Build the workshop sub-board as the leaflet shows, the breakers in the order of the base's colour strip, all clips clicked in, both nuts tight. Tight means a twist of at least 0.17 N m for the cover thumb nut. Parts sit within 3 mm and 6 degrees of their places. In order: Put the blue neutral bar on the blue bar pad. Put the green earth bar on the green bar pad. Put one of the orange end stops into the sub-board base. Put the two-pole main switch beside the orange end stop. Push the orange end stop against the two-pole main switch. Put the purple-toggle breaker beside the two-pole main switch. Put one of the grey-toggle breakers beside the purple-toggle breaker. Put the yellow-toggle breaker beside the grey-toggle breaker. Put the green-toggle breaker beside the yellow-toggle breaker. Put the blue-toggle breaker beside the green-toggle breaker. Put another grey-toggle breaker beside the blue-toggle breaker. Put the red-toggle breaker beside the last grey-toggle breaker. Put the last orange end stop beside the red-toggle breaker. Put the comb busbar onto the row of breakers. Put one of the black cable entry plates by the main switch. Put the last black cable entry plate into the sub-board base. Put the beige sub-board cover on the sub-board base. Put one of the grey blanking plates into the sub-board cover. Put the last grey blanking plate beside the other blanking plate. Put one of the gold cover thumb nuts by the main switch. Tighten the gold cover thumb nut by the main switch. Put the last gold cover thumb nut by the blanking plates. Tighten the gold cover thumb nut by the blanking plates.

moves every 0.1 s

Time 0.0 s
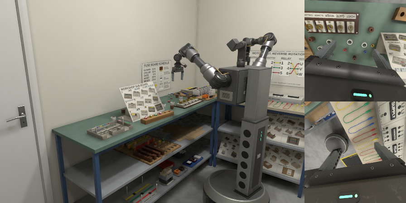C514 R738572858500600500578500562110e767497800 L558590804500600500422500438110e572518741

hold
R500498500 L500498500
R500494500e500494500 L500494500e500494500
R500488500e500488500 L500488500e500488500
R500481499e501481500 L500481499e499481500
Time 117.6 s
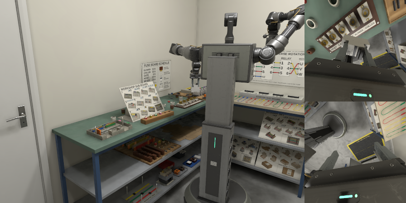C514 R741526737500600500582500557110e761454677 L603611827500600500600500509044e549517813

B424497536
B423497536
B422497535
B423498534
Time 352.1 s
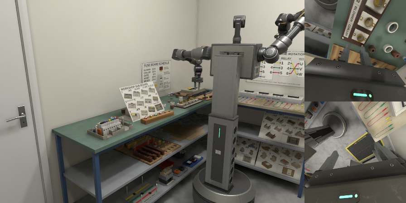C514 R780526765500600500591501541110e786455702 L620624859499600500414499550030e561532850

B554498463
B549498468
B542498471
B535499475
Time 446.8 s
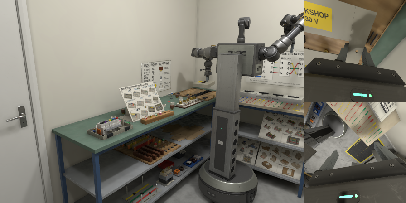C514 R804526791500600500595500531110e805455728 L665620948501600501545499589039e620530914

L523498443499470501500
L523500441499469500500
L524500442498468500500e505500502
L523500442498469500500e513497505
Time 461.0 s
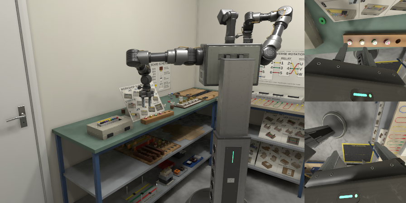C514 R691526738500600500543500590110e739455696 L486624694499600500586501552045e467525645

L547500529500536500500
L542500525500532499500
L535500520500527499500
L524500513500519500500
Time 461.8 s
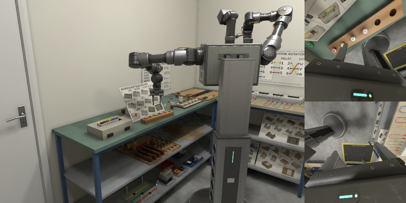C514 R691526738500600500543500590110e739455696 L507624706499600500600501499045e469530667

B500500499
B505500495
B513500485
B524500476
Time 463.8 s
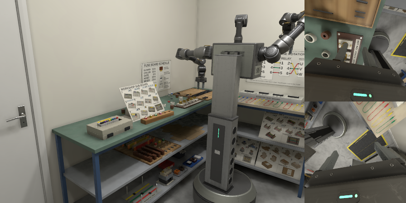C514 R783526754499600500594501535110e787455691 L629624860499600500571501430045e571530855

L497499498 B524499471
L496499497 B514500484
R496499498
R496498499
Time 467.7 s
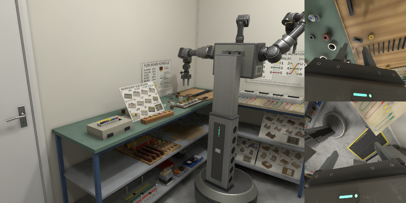C514 R787526752500600500595500531110e789455689 L594624914500600500593500537045e578529861

L507507497500502500500
L512516496500503500500
L514524495500504500500
L511533496
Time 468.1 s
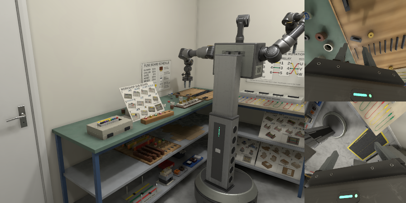C514 R787526752500600500595500531110e789455689 L599631912500600500594500533045e580531863

L506536498
L501533500e513511507
L500527500
L500518500
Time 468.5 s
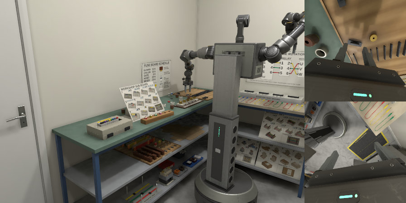C514 R787526753500600500595500531110e789455689 L600644912500600499594500533045e585535865

L499512499
L500505500
hold
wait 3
L500505500
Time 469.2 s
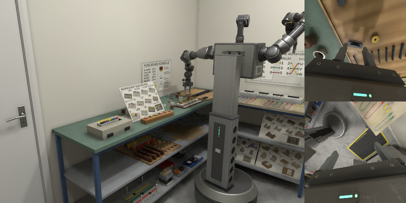C514 R787526752500600500595500531110e789455689 L599646912500600500594500533045e586537866

L500511500
L500514499
L500512500
L500507500
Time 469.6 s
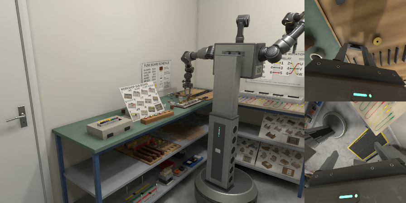C514 R787526752500600500595500531110e789455689 L599650912500600499594500533045e588540867

hold
hold
L500500499500500500460
L500500500500500500460
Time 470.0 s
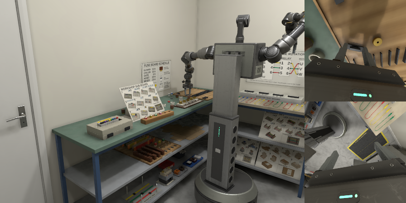C514 R787526752500600500595500531110e789455689 L599651912500600500594500533045e588540867

L500500500500500500460
L500500500500500500467
hold
hold
L500492500501500500500
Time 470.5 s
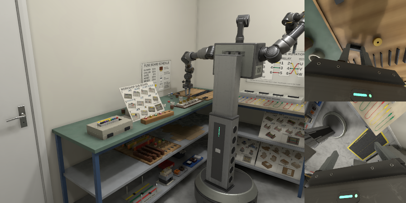C514 R787526752500600500595500531110e789455689 L599651912500600500594500533030e588540867

L500483500
L500468500
L501457500
L500449499
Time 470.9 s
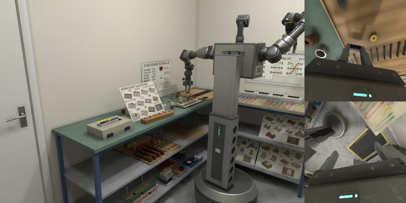C514 R787526753500600500595500531110e789455689 L599643912500600501594500533030e583534864

L503446499500502500500
L514452495499510500500
L529461492499521500500
L542473488499530501500
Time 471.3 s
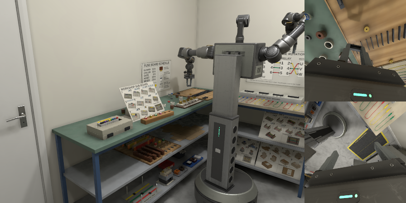C514 R786526752500600500595500531110e789455689 L604622910500600501598499520030e577528861

L550480486500535501500
L554484485500537500500
L553484485499538500500
L553484485499538500500e523497515
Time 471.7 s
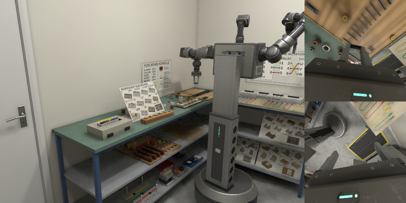C514 R787526752500600500595500531110e789455689 L624614905500600501596500472030e583528865

L553484484499538500500e526495515
Re500500500 L553484484500537499500e528492516
L553485484500537500500e531489516
Re500500499 L552485485500536500500e535482516
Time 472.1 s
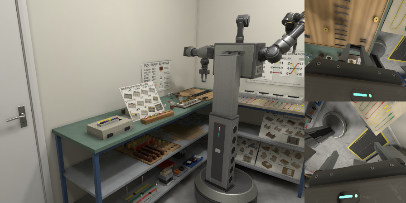C514 R786526752500600500595500531110e789455689 L645608898500600501569500428030e594525871

L549485486499535500500e536478515
L542486488499531500500e534476512
L534489490500524500500e528477508
L523493493500516500500e521484505
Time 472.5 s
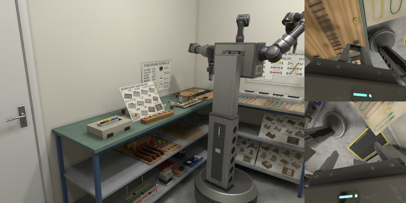C514 R787526752500600500595500531110e790454689 L660603894500600500536500407030e607516876

L514496496500510500500e513491503
L506498498499505499500e506496501
hold
hold
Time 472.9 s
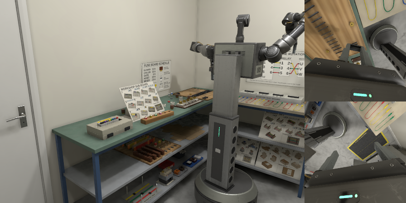C514 R787526752500600500595500531110e789455689 L666602892500600500524500403030e611514877

L500499500
hold
hold
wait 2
L501500500
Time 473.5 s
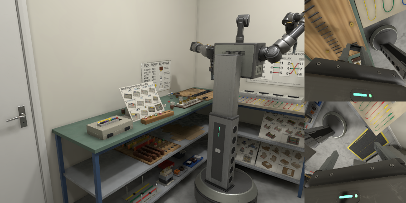C514 R787526752500600500595500531110e789454689 L666602892501600500524500403030e610514877

hold
hold
hold
B499500501
B494500503
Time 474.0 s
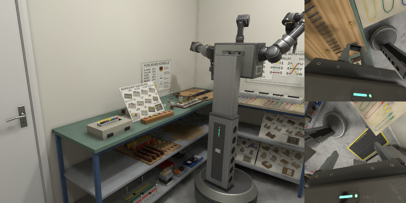C514 R787526752500600500595500531110e789454689 L666602892501600500524499403030e611514876

B487500507
B479500512
L497498497501500500500 B473500517
B466499521
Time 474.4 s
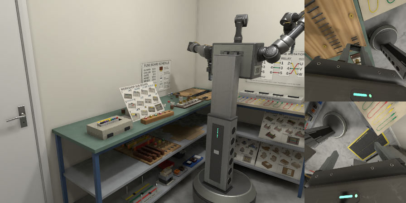C514 R780526750500600500594501534110e785454686 L655602886500600500527500404030e602514870

L497498498 B460499524
B454499526
B449498527
B444498531
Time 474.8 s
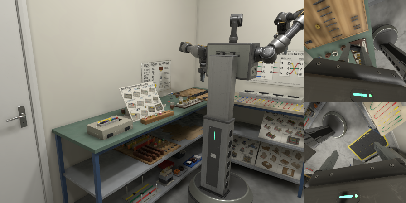C514 R764526744500600500591501541110e774454682 L629602871500600500534500406030e579514852

B439498533
R498499499 B434498533
L498499498 B431497536
B428497538
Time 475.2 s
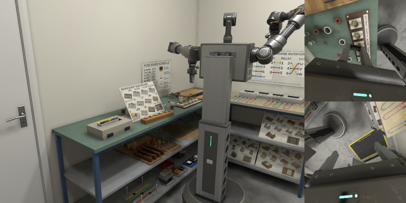C514 R742526734500600500586500550110e760454674 L595602846500600500544500410030e549514823

B426497538
B424497537
B423497539
B423497540
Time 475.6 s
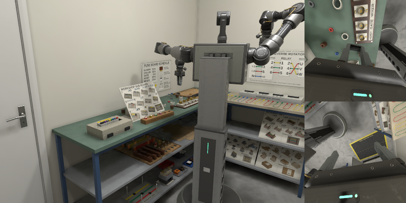C514 R722526722500600500581500559110e744454662 L565602818500600500552500415030e517514786

B424497539
B425497538
B427497537
B429497536
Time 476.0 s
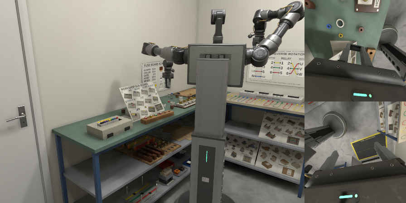C514 R699526703500600500573500568110e730454648 L530602779500600500563500422030e490514746

B432497535
B435498532
L501500501 B439498530
B445498528
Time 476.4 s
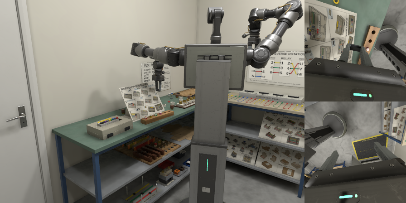C514 R683526686500600500566500575110e719454635 L508602746500600501570500429030e471514709

R502501501 B451498526
B456499521
B461499518
R502501501 L502500502 B468499516
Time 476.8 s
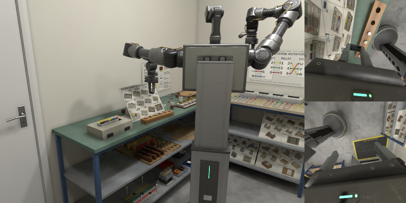C514 R674526675500600500561500579110e712454625 L495602723500600501574500433030e460514682

R502500500 L502500501 B475499514
B482499508
B489499505
hold
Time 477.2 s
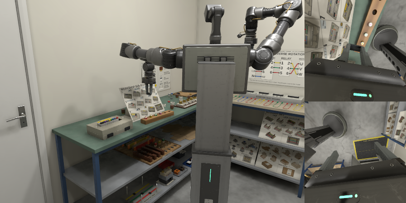C514 R670526669500600500560500580110e709454620 L491602714500600501576500435030e455514670

hold
hold
hold
hold
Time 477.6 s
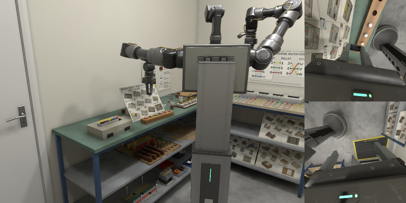C514 R671526671500600499560500580110e709454620 L492602715500600500576500435030e455514670

hold
hold
hold
hold
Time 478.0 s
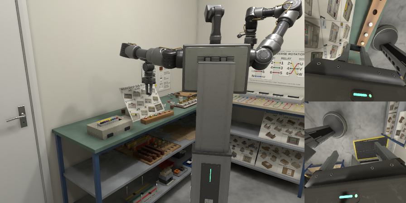C514 R670526670500600500559500580110e709454620 L491602715500600501576500435030e455514670

hold
hold
L495503492 B500500500
L490507484
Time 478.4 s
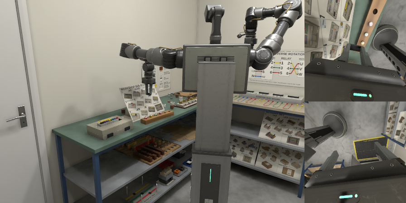C514 R671526670500600500559500581110e709454620 L490603713500600500576500435030e455514670

L481513471
L475517462
L471520455
L471521454
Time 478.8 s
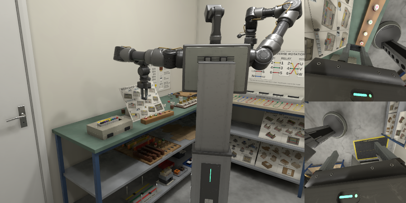C514 R670526670500600500559500581110e709454620 L480609699500600501576500435030e445519657

L471521454499499500500
L471520455
L470519456
L468518457
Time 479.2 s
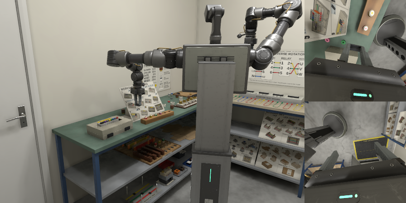C514 R671526670500600500559500580110e709454620 L469617681500600500576500436030e437525638

L464516459
L460512462
L456507466
L453504470500499501500e496500454
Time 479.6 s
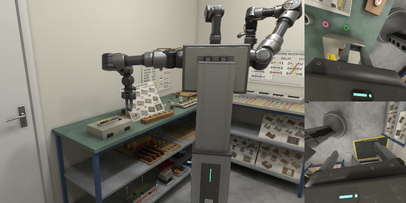C514 R670526670500600500559500580110e709454620 L452622666501600500576500436030e433529617

L454501474
L458500478
L468500484
L480500490
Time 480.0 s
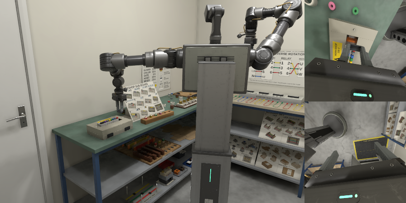C514 R670526670500600500559500580110e709454620 L437622659500600500577500436030e432528605

L491500495
L497500499
hold
hold
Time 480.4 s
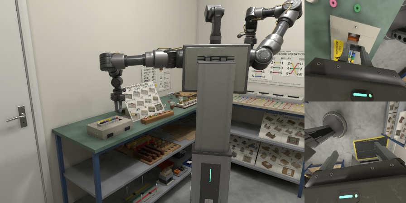C514 R671526670500600500559500580110e709454620 L436622658500600500577500436030e432528603

hold
hold
L499504502
L498509504
L498516506
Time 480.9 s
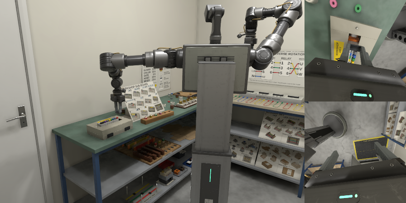C514 R670526670500600500559500580110e709454620 L435624659500600500577500436030e432528605

L498520506
L498521504e500503513
L499519502e500505509
L500514500
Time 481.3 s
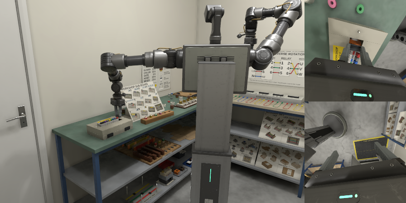C514 R670526670500600500559500581110e709455620 L435633661500600500577500436030e432529610

L501510499
L500505499
hold
hold
hold
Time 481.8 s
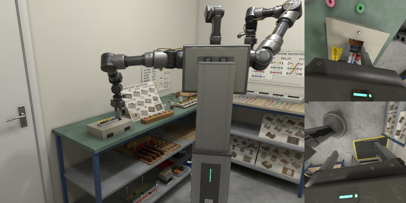C514 R670526670500600500559500580110e709455620 L435634660500600500577500436030e432529611

hold
L499502498
L498505496
L498508496
L499509498
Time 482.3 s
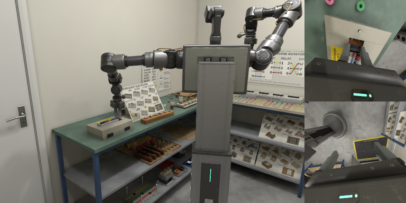C514 R670526670500600500559500580110e709455620 L434636659500600500577500436030e432529611

L500511499e500496509
L500513500501500500500e501496510
L500514499e500497511
L500518499
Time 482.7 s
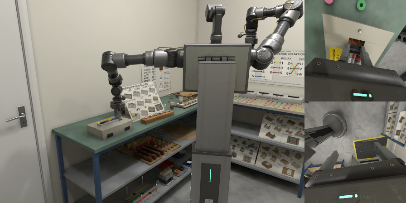C514 R672526670500600500559500580110e710454621 L434638659499600501577502436031e432527614

hold
L500517499
hold
hold
